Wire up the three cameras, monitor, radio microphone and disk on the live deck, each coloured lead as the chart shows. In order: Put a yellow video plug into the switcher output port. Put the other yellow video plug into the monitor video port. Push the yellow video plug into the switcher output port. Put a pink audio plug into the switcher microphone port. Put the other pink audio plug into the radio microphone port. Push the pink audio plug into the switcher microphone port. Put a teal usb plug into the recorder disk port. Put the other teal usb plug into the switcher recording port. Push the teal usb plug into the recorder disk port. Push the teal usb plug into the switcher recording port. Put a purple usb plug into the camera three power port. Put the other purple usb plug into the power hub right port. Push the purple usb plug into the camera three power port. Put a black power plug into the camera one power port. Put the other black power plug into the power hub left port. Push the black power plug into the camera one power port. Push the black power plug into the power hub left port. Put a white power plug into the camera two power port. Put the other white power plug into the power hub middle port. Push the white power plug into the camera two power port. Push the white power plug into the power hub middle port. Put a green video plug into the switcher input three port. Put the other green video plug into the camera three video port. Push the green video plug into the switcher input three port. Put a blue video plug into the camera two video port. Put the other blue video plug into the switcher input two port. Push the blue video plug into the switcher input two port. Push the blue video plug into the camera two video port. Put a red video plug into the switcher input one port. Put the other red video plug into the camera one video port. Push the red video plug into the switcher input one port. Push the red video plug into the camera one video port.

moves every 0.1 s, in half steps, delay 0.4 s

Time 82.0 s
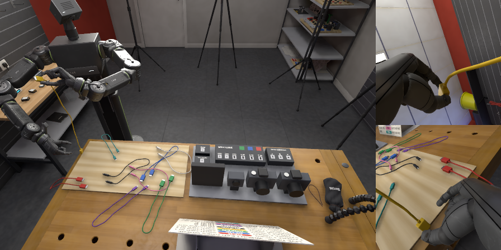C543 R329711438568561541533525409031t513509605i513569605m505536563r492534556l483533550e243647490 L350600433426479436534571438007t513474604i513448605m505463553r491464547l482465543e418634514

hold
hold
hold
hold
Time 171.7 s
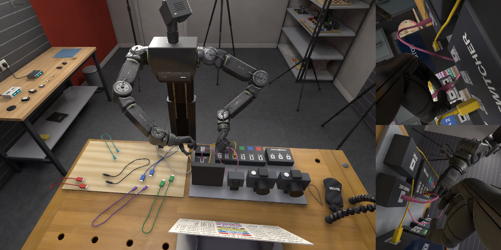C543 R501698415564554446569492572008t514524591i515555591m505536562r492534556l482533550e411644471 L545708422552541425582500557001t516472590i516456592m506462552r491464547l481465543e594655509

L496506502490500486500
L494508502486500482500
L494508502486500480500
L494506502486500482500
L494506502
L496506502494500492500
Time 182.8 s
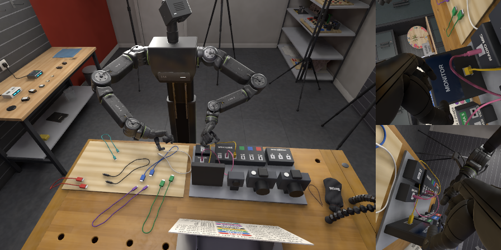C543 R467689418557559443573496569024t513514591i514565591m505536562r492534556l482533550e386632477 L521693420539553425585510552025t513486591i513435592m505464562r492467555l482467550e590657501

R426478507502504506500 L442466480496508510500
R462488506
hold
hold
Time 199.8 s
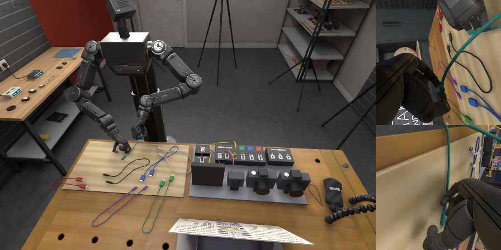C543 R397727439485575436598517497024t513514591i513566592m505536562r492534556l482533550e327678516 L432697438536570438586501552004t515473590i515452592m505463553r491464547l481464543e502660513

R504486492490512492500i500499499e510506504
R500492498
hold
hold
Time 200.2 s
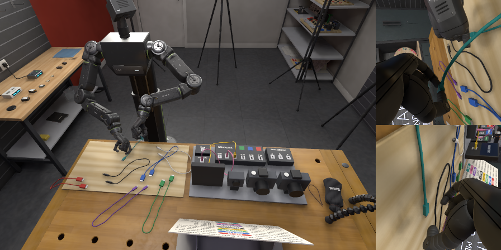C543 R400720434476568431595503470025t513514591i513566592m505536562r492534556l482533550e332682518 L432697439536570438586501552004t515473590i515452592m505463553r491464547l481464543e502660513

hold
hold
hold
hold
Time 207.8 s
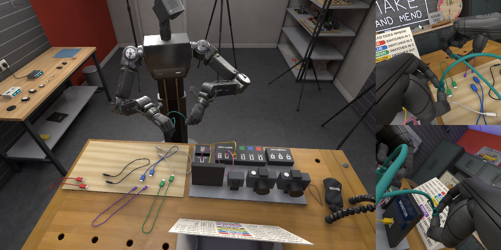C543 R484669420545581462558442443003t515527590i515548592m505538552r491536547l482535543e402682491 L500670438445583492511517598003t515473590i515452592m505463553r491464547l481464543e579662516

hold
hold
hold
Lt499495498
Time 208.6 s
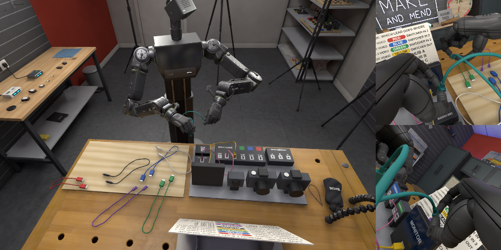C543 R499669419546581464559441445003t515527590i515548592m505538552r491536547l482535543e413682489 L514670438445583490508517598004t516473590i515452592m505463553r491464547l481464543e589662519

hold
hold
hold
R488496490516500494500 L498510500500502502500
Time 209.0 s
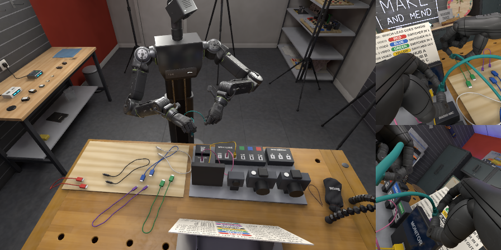C543 R500669419546581464560441445003t515527590i515548592m505538552r491536547l482535543e414682489 L515670438445583490508517598004t514473590i515452592m505463553r491464547l481464543e589662519

R472492478534498488500 L496522496502502504500
R454488460558498480500 L496538494502504506500
R440490452576498475500 L494548490504504508500
R430508465586508477500 L496558492506506510500
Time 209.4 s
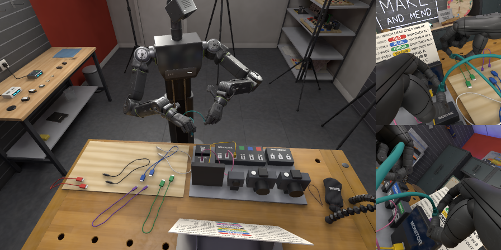C543 R500669419546581464560442445003t515527590i515548592m505538552r491536547l482535543e414682488 L515670438445583490508517598004t514473590i515452592m505463553r491464547l481464543e589662519

R428532491588520487500t500506497i501493496 L498568496510506512500
R438564534570530505500t500507497 L502574500514506514500
R453590566548536520500t501508497i502491495 L502580504514504512500
R475606590518532530500t501510496i502490494 L498580504514502510500
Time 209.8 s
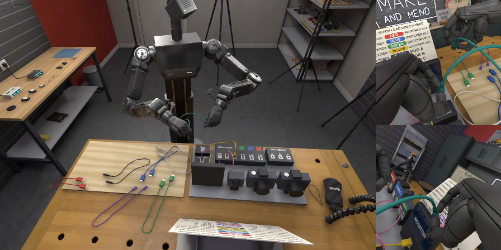C543 R495668415553584485556453432003t515527590i515548592m505538552r491536547l482535543e412677485 L514675437443582492509516598004t514473590i515452592m505463553r491464547l481464543e588664519

R493616602496524532500t501511495i502489493 L492582504514498506500t501494497i501507496
R507620606474514530500 L490580502514496504500t502492497i502508496
R519622606460502528500 L488578500512494502500t502491496i502509495
R531618600444484520500 L490570500508494502500t501490495i502510494
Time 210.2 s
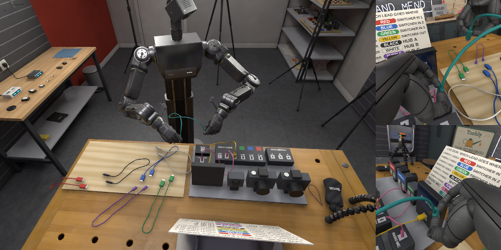C543 R484678419554583513543486411003t514527590i516548592m505538552r491536547l482535543e406678488 L514688436436577500512509599003t514473590i515452592m505463553r491464547l481464543e586669521

R539610590434468511500t502509496i499491494 L492564500506496502500t501491496i501509495
R541594576434460503500t502506497i498494496 L496552502t501490495i501510494
R536576562444462502500t502507497i497493496 L498544502t501491496i501509495
R524550542462474500500t503509496i497492495 L500528502t502490495i502510494
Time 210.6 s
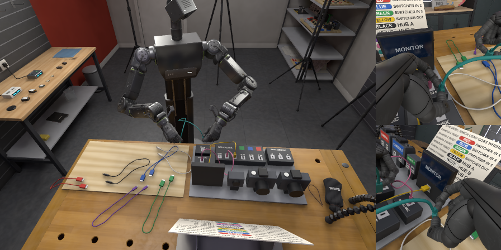C543 R484698434540592497538481409002t514527590i519547592m505538552r491536547l482535543e401688502 L512700436434575505510502599003t515473590i516452592m505463553r491464547l481464543e582674522

Ri499491494 Lt501494497i501507496
Ri499492495 Lt501495498i501505497
Rt501505498i499495497
hold
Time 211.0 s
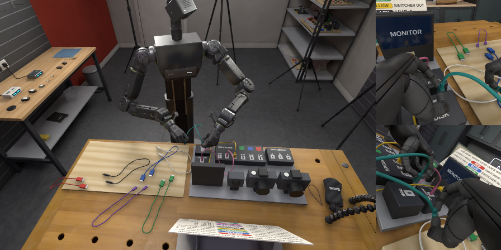C543 R490711444539589476553457427003t514527590i518547592m505538552r491536547l482535543e398693513 L512708436433574506509500600003t514473590i515452592m505463553r491464547l481464543e581676522

hold
hold
L500502502500500504500
L500504500500498508500
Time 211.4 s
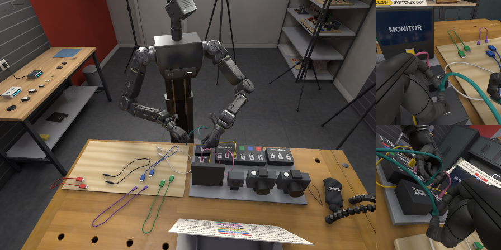C543 R491714446541586471557450434003t515527590i515548592m505538552r491536547l482535543e398694516 L512710436434574506509500600004t515473590i515452592m505463553r491464547l481464543e580676523

L500510500500496512500
L502512500500494516500
L502514500498492516500
L502514500498492516500
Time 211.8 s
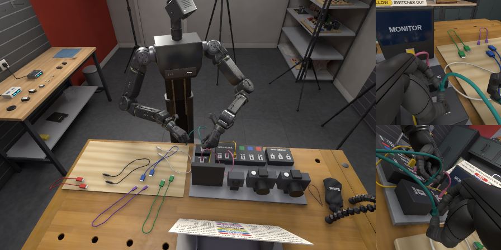C543 R491714446541586471557451434003t515527590i515548592m505538552r491536547l482535543e398694515 L512710436433574506509500600004t515473590i515452592m505463553r491464547l481464543e580677523

L502512500498494512500
L502508500
L500508502
L500508502
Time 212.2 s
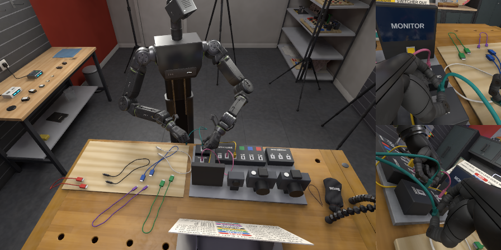C543 R491714446541586471557451434003t515527590i515548592m505538552r491536547l482535543e398694515 L512712436428569504506501600004t515473590i515452592m505463553r491464547l481464543e580678524

L498508502
L498508502
L496510502t500494498i501506497
L496510502t500492497i501508496
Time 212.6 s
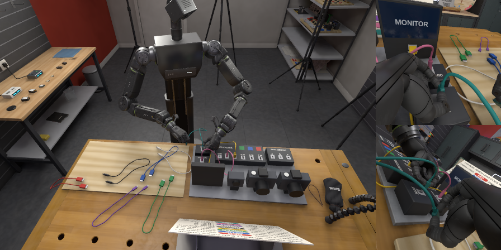C543 R491714446541586471557451434003t515527590i515548592m505538552r491536547l482535543e398694515 L512714435424565501504502600004t515473590i515452592m505463553r491464547l481464543e579680526

Lt501491496i502509495
Lt501490495
Lt500488495i502511494
Lt500488494
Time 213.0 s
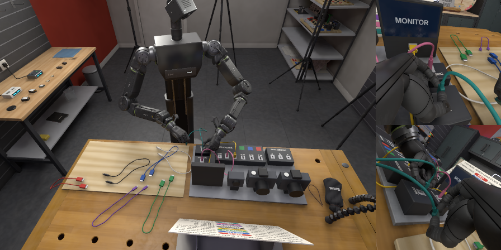C543 R491714446541586471557451434003t515527590i515548592m505538552r491536547l482535543e398694515 L512715435424565501503502600004t515473590i515452592m505463553r491464547l481464543e578680526

hold
Li500511493
hold
hold
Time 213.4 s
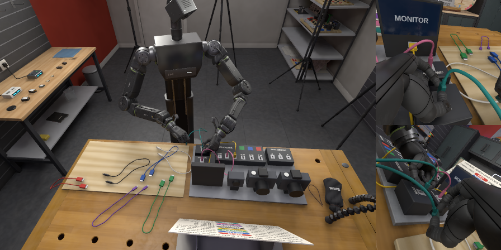C543 R492714446541586471557451434003t515527590i515548592m505538552r491536547l482535543e398694515 L512716436424565501503502600003t516473590i518453592m505463553r491464547l481464543e578681526

hold
L500502504
L500500504
L500498504
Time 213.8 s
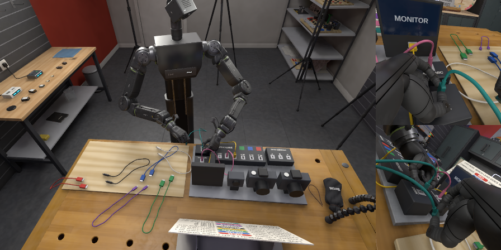C543 R491714446541586471557451434003t515527590i515548592m505538552r491536547l482535543e398694515 L512716435424565501503502600004t515473590i516453592m505463553r491464547l481464543e578681526

L498494502e504492494
L498490502
L498484502t501489495i502510494
L500480504t501492497i501507497r500500499
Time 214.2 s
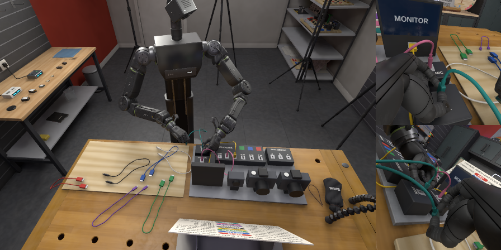C543 R491714446541586471557451434003t515527590i515548592m505538552r491536547l482535543e398694515 L512716435424565501503502600004t515474590i515453592m505463553r491464547l481464543e578681526

L500480504t501494498i501505498
L500484502i500505497
hold
hold
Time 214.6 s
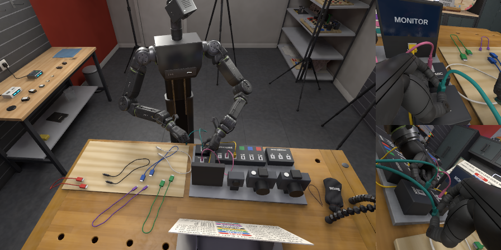C543 R491714446541586471557451434003t515527590i515548592m505538552r491536547l482535543e398694515 L512715435424565501503502600004t515473590i516453592m505463553r491464547l481464543e579680525

hold
Rt499505498
hold
hold
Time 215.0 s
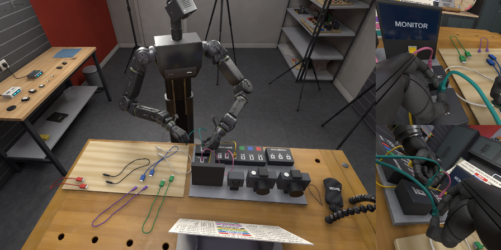C543 R491714446541586471557451434003t515527590i515548592m505538552r491536547l482535543e398694515 L512712435424565501503502600004t515473590i515452592m505463553r491464547l481464542e580679525

hold
hold
L500502504502500504500
L500506504502500508500
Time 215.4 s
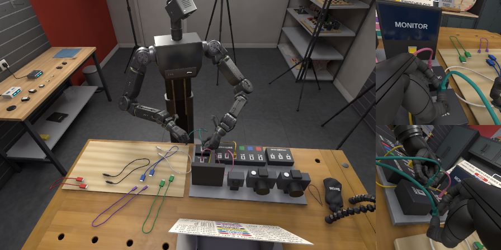C543 R491714446541586471557451434003t515527590i515548592m505538552r491536547l482535543e398694515 L512712435424565501504502600004t515473590i515452592m505463553r491464546l481464542e580679525

L502512504502500512500
L502514502502500512500
L502514502502500510500
L500510502
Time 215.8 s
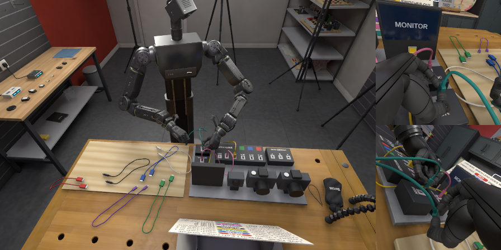C543 R491714446541586471557451434003t514527590i515548592m505538552r491536547l482535543e398694515 L512712436424565502504502600004t515473590i515452592m505463553r491464546l481464542e580679525

L498508502
L498508502
L498508502
L498510504
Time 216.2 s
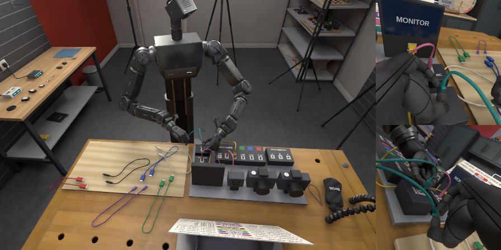C543 R491714446541586471557451434003t514527590i515548592m505538552r491536547l482535543e398694515 L512714436420560502504501600004t515473590i515452592m505463553r491464546l481464542e578681526

L498510504t500493497i501506497
L498510502t500492496i502507496
L498510502t500491496i502508495
Lt500490496i502510495
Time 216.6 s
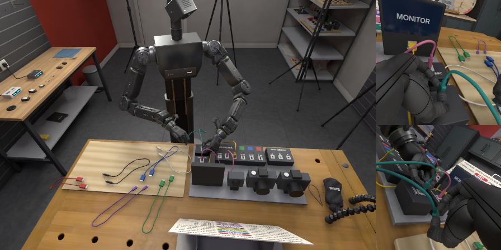C543 R491714446541586471557451434003t514527590i515548592m505538552r491536547l482535543e398694515 L512715436419559503504501600004t515473590i515453592m505463553r491464546l481464542e578681526

Lt500489495i501510494
Lt500488495i500511494
Lt500488494
hold
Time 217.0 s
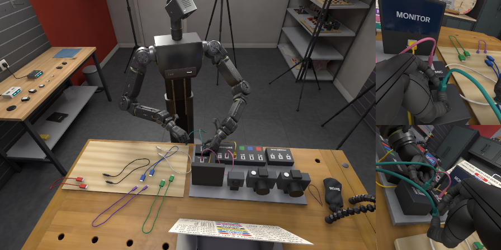C543 R491714446541586471557451434003t514527590i515548592m505538552r491536547l482535543e398694515 L512716436419559502504501600004t516473590i517453591m505463553r491464546l481464542e577682526

hold
hold
hold
hold
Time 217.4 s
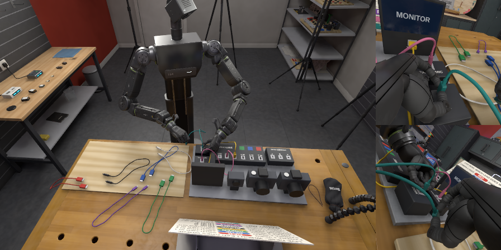C543 R491714446541586471557451434003t514527590i515548592m505538552r491536547l482535543e398694515 L512716435419559502504501600004t516473590i515453592m505463553r491464546l481464542e577682526

hold
hold
hold
L498506504496504478500t501483491i504515490r500499501
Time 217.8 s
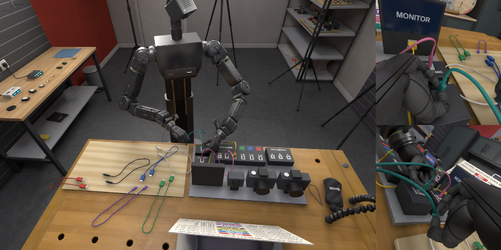C543 R491714446541586471557451434003t514527590i515548592m505538552r491536547l482535543e398694515 L512716435419559502503501600004t516473590i515453592m505463553r491464546l481464542e577682526

L498506506494504460500t501482490i504516489
L498508506494504460500
L500512504496502474500
L500516504
L502520504
hold
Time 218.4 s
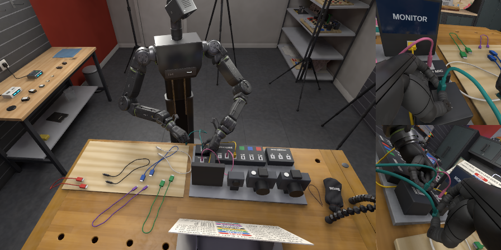C543 R491714446541586471557451434003t514527590i515548592m505538552r491536547l482535543e398694515 L512717436427568502505502600003t517473590i515453592m505463553r491464547l481464542e578680525

hold
hold
L498512504494508500500t498482490i504518488
L500512502488514500500t498481489i504518487
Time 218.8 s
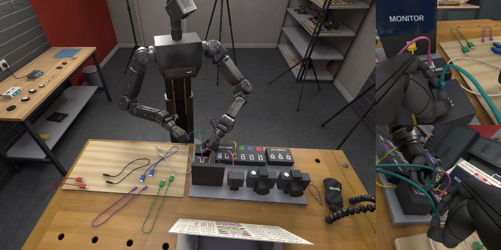C543 R491714446541586471557451434003t514527590i515548592m505538552r491536547l482535543e398694515 L512718436432574502506503600003t518473590i515452592m505463553r491463547l481464542e579679524

L498514502488514500500
L498516502
Rt501506497i501495498 L498516502
L498518502
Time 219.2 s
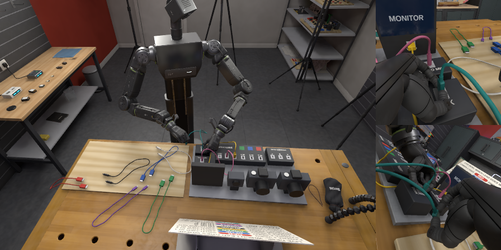C543 R491714446541586471557451434003t514527590i515548592m505538552r491536547l482535543e398694515 L512718436432574502508505600003t518473590i515453592m505463553r491463547l481464542e579679524

hold
Lt500481488
hold
hold
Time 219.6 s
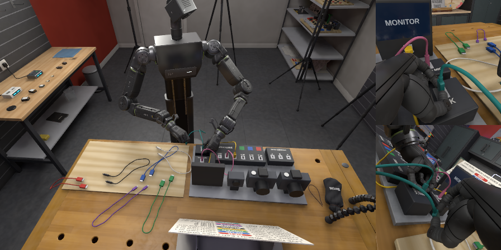C543 R491714447541586471557450434003t514527590i516548592m505538552r491536547l482535543e398694515 L512718436433574501513510599003t517473590i516453591m505463553r491464547l481464542e579679523

L498508504t500489495i502510494
L500498504t499500500i500501500
Lt500501500i500499500
Lt500502500i500498500
Lt500502500i500497500
